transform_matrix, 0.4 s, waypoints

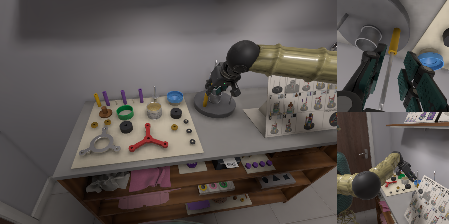R 685 -225 167, 57 5 -82, -8 100 0, 30. Base. Head -3 41. Camera 134 -5 526, 75 -4 -66, -5 -100 0
matrix: -0.816 -0.075 0.573 0.685 -0.060 0.997 0.046 -0.225 -0.575 0.003 -0.818 0.167; gripper: 0.030
base: 0.000 0.000 0.000
head: -0.049 0.719

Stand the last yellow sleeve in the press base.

matrix: -0.818 -0.075 0.570 0.686 -0.060 0.997 0.045 -0.211 -0.572 0.003 -0.820 0.254
